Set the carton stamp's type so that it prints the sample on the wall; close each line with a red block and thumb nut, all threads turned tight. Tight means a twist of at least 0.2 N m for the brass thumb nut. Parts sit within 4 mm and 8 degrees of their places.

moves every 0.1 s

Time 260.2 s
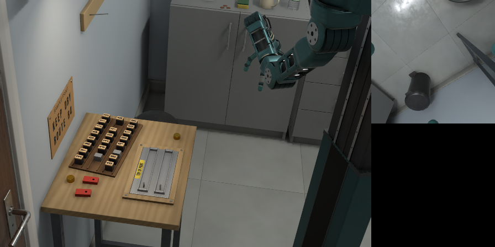C535 R588761697500600500404500472148t500416653i573542653m427542653e588720630

hold
hold
R499500499500499499500
R497500497500498498500
R494501494499497497500
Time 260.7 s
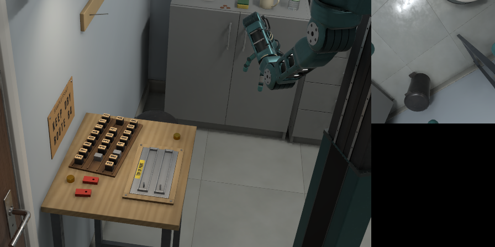C535 R588761697501600500404501471148t500416653i573542653m427542653e588720630

R491501492499497496500
R489502490499496495500
R488501488499494494500
R487501486498493493500
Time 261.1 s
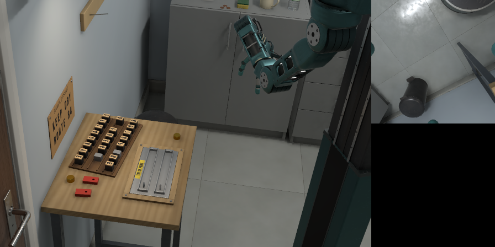C535 R583761692510600499407509464148t500416653i573542653m427542653e585721627

R485501484498492492500
R483501481499491490500
R482499479499491489500
R481498477499490488500
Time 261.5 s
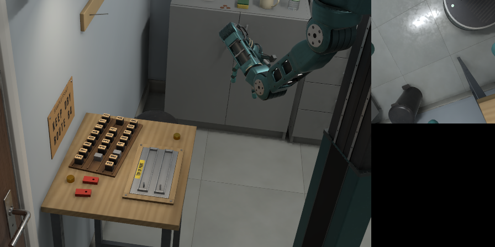C535 R577761684524597499415521452148t500416653i573542653m427542653e580724621

R481497475499489487500
R481497472500488486500
R481495470500488486500
R481492468501488485500
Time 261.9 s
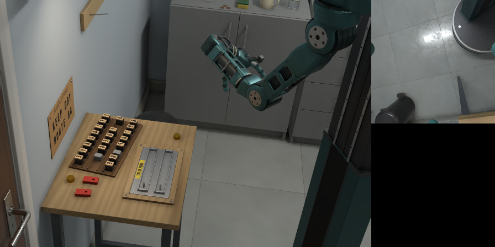C535 R569759672543590505430537438148t500416653i573542653m427542653e575727612

R482490466502488484500
R483489464503487483500
R484487462504487483500
R486485460505487483500
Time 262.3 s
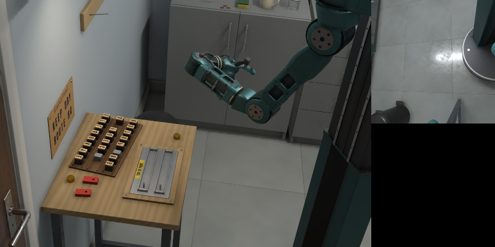C535 R562753658562576519454555430148t500416653i573542653m427542653e572731599

R487483458506487483500
R488482456507486484500
R488485455507486487500
R486491455506484491500
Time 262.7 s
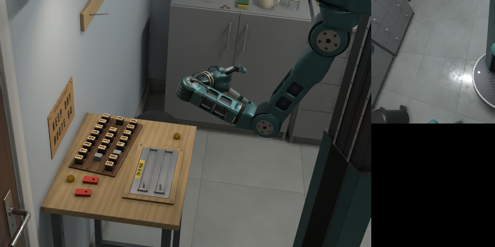C535 R557747642570560538480568429148t500416653i573542653m427542653e575734587

R483497456503482494500
R482503456501480497500
R483507456500479499500
R486509455500478500500
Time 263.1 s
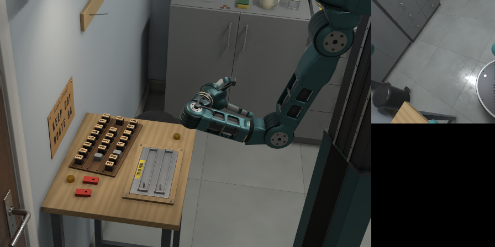C535 R549747621557555562507571430148t500416653i573542653m427542653e581737577

R490508456499477500500
R493507456499477500500
R496507457499477500500
R499507459499477500500
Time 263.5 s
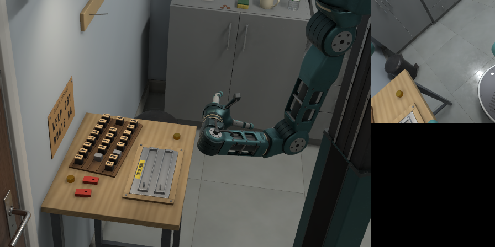C535 R545749606536554576528571436148t500416653i573542653m427542653e591739573

R502506461499477500500
R505505463499477500500
R507505465499477499500
R509505467499477499500
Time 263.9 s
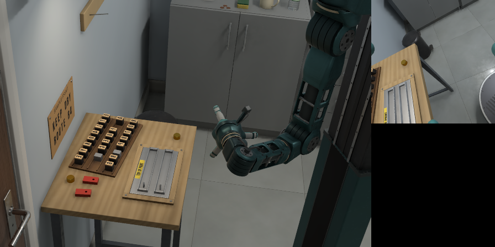C535 R546751590509554584548571449148t500416653i573542653m427542653e600740574

R510504469499477499500
R508500468500478500500
R503491459502480500500
R496477443505483501500
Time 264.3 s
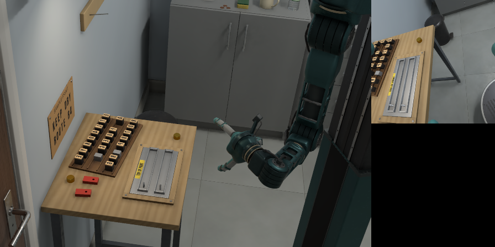C535 R548749572479552583563572471148t500416653i573542653m427542653e604740578

R492466434506489503500
R494460434506494503500
R499457438505496503500
R505456443505497503500
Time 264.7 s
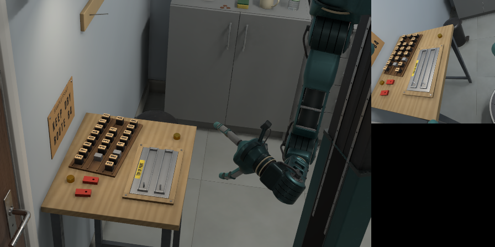C535 R546734548469544584562577483148t500416653i573542653m427542653e596737558

R511456447504497502500
R515459448503496500500
R517465446501492497500
R520473441500486492500
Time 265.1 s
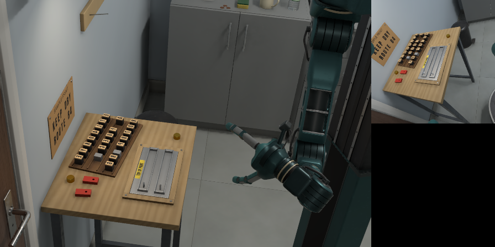C535 R552716523462541583564577492148t500416653i573542653m427542653e595729537

R524481436500480488500
R529488437499476486500
R533493441499476486500
R537495447500476486500
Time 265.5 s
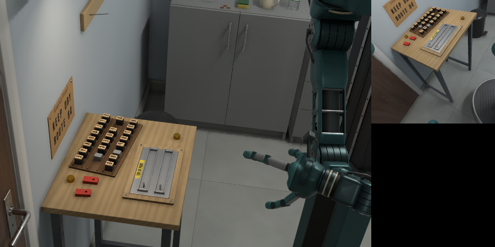C535 R564711496445550567576563516148t500416653i573542653m427542653e605720522

R539496453500477486500
R539496458500479487500
R539495464501481489500
R538495469501483490500
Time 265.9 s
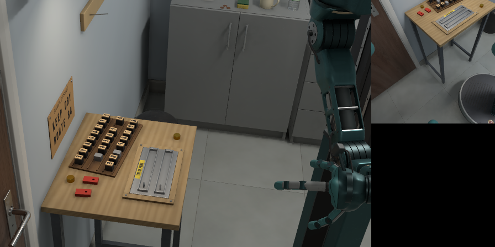C535 R578709480438558552578550537148t500416653i573542653m427542653e616712515

R536495475501485491500
R532496480501487493500
R528496484501488494500
R524497488501490495500
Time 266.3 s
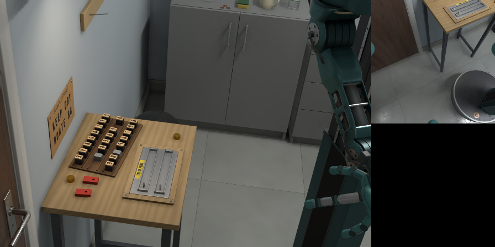C535 R594707469435565540573540555148t500416653i573542653m427542653e624707513

R519497491500493496500
R513498494500495497500
R507498496
R502499499500499499500
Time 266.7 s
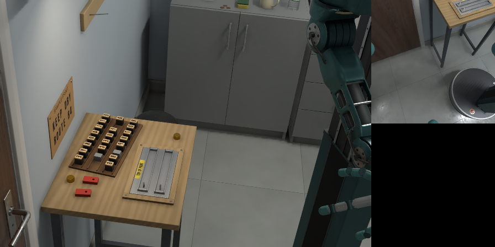C535 R598707467435567536571538559148t500416653i573542653m427542653e628704512

R500500500
hold
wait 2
B500500495
B499500485
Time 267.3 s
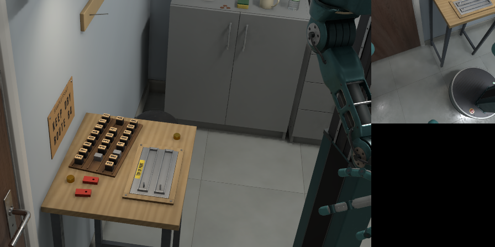C535 R598707467435567536571537559148t500416653i573542653m427542653e628704512

B499500472
B499500460
R498500501 B498500450
B498500441
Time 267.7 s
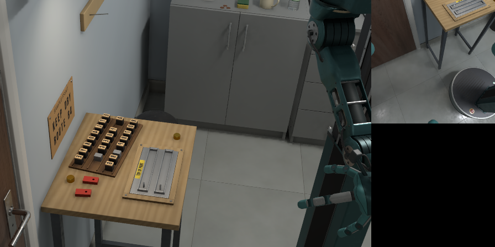C535 R589707469438567541576537553148t500416653i573542653m427542653e621704512

B498500433
B498500427
B497500422
B497500420
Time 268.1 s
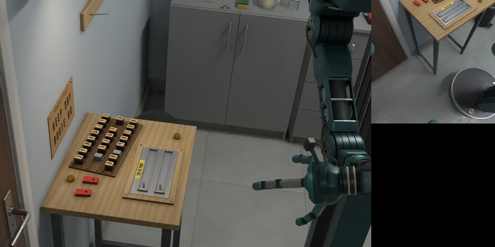C535 R565707480449567554586537534148t500416653i573542653m427542653e607705514

B497500419
B497500420
B497500422
B497500427
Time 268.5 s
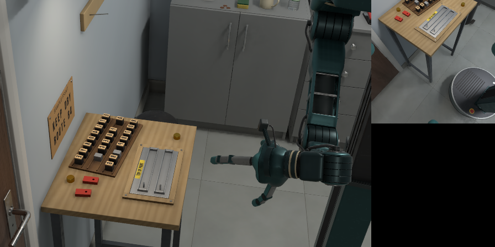C535 R546707495462567564591537516148t500416653i573542653m427542653e593704520

B497500434
B498500443
B498500452
B499500463
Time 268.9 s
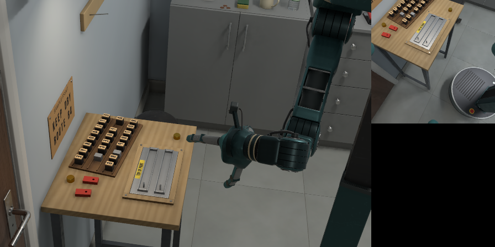C535 R532707510474567570593537499148t500416653i573542653m427542653e583704526

B499500474
B500500486
R501500499 B503500492
B513500487
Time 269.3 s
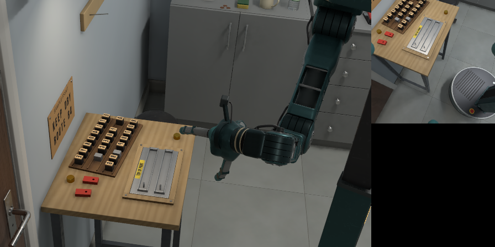C535 R528707517479567571592537492148t500416653i573542653m427542653e580704529

B526499472
B540498456
R492501506 B551497445
R492501507 B559497438
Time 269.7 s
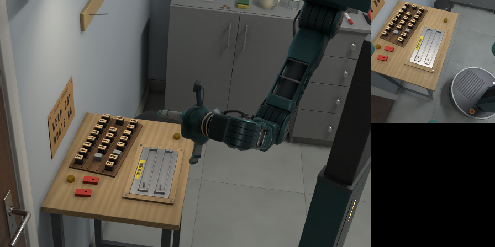C535 R509707536487566574591538482148t500416653i573542653m427542653e561704542

B563496433
B564496431
B559496436
B552497444
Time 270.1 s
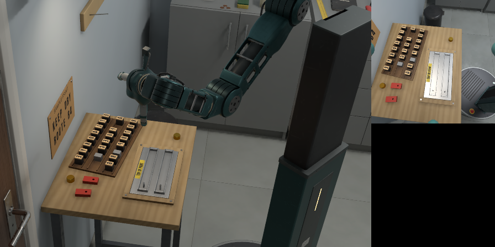C535 R479707577502567574586537464148t500416653i573542653m427542653e533704571

B542498455
B530499469
R503499496 B515499484
R504499494
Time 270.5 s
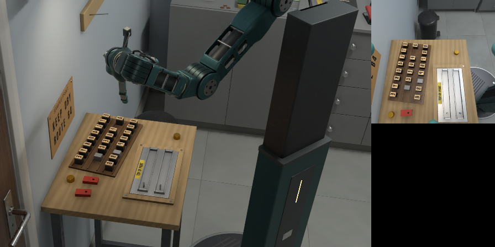C535 R467707599510567573582537455148t500416653i573542653m427542653e521704587

hold
hold
hold
hold
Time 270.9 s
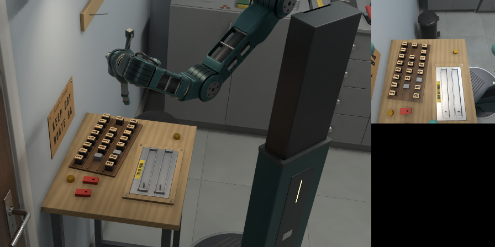C535 R469707596509567574581538456148t500416653i573542653m427542653e521704586

hold
hold
hold
hold
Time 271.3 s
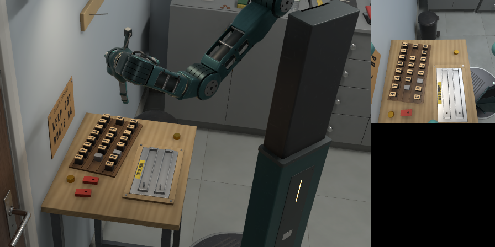C535 R468707598510567574581537455148t500416653i573542653m427542653e521704587

hold
hold
R499505502e500505500
R500513501e500512500
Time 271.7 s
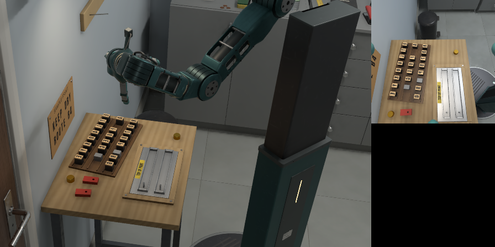C535 R468707598509567574581537456148t500416653i573542653m427542653e521705587

R500520500e500519500
R500525499e501523501
R500526500e501524501
R500523500e501522500
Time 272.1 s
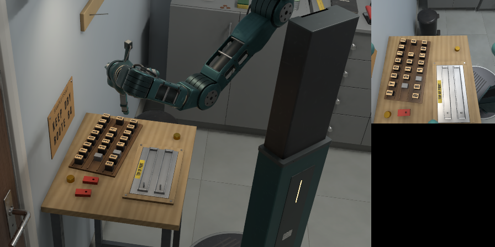C535 R468718597510567574581537456148t500416653i573542653m427542653e521714587

R500520501e500520500
R500519500e500520500
R500520500e500521500
R500520500e500521500
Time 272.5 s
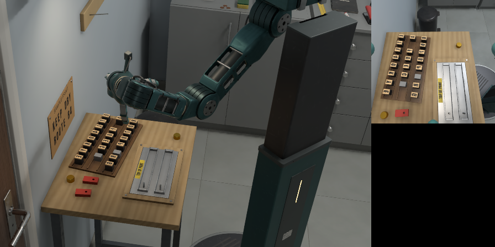C535 R468726598510567574581537456148t500416653i573542653m427542653e521723587

R500518500e500520500
R500513500e499517499
hold
hold
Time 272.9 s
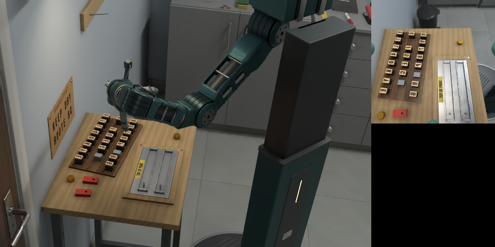C535 R468732598510567574581537456148t500416653i573542653m427542653e521729587

hold
hold
hold
R498503503497500500500t500504500i497498500m503498500
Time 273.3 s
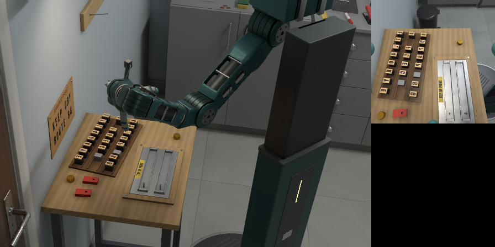C535 R468732597509567574581537456148t500416653i573542653m427542653e521729587

R494507505494501501500t500509500i492495500m508495500
R488514510489501502500t500512500i490494500m510494500
R483520514485501503500t500510500i491495500m509495500
R480523516482501503500t500508500i491495500m509495500
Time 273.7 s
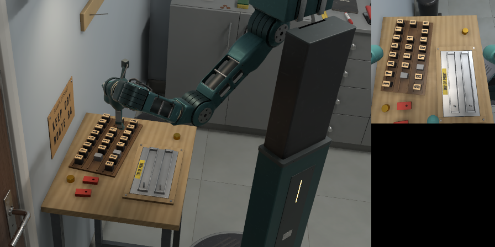C535 R465736600509575566580534451131t500426653i564537653m436537653e519731591

R479524517481501503500t500505500i491495500m509495500
R479524517481502504500t500505500i491495500m509495500
R479524517481502504500t500506500i491495500m509495500
R479525516480501504500t500507500i491495500m510495500
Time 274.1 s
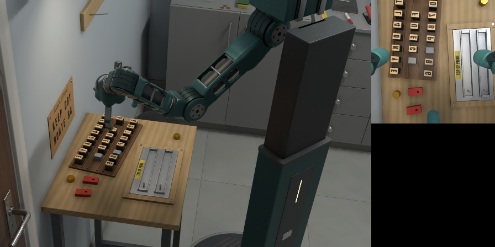C535 R455748607505592540577521440108t500435653i553530653m447530653e515733601

R479525517480501503500t500508500i490494500m510494500
R479525518480502503500t500508500i490494500m510494500
R479525518481502504500t500508500i490494500m510494500
R480525517481501504500t500508500i490494500m510494500
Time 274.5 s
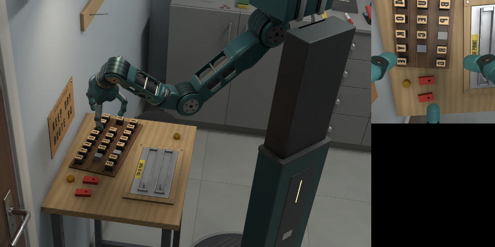C535 R446759614501599512575507434084t500444653i541524653m459524653e512737613

R479525516481501504500t500508500i489494500m511494500
R479526517481502504500t500509500i489494500m511494500
R480526517480502504500t500512500i489494500m511494500
R482523515480501504500t500512500i495497500m505497500
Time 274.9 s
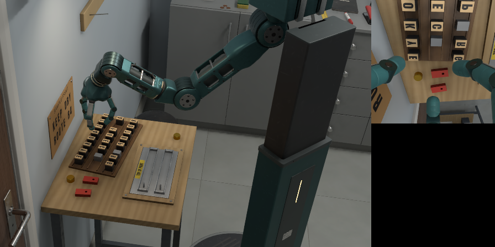C535 R437770620496599484574492433058t500455653i529517653m471517653e512739625

R485521513480501504500t500513500i495497500m505497500
R488518511482502504500t500513500
R491516509485502503500t500507498i488493496m512493496
R493516506492501502500t500502500i499499500m501499500
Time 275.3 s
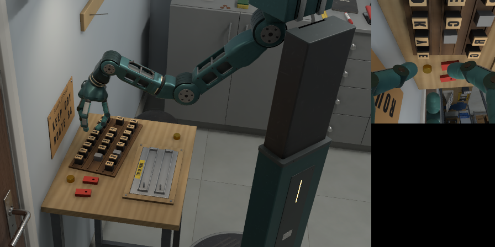C535 R431777624491591459573479435039t500470653i523514652m477513652e513740635

R494517504t500502500
R494517503
R495517503
R496517503
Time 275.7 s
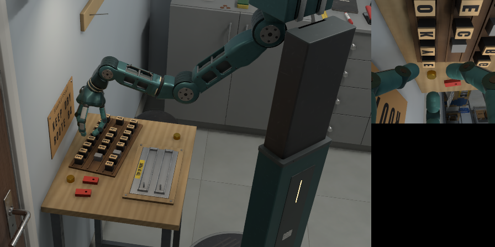C535 R429784625490590458573478435038t500472653i524514653m477513653e513740636

R497517503
R498517502
R500517501
R500511500
